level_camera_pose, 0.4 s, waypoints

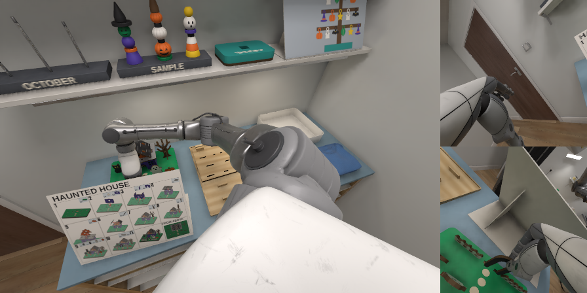R -352 634 404, -22 97 12, 35 19 -92, 0, tips 17 41 133, 19 56 135, 7 49 68, -11 47 60. L -582 528 -134, -39 89 25, 75 46 -47, 104, tips 9 10 133, 25 -112 135, 6 -113 135, -11 -113 131. Base. Head -58 47. Camera 1569, 0 73 68, 100 0 0
R412659351478597512535519408000t500500500i500500500m500500500r500500500 L355632217461589525575546453104t500500500i500500500m500500500r500500500 B500500500 E500500

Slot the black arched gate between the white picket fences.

R412663351478597512535520408000t503529486i505472484m500499501r500499500 B499499500 E503500
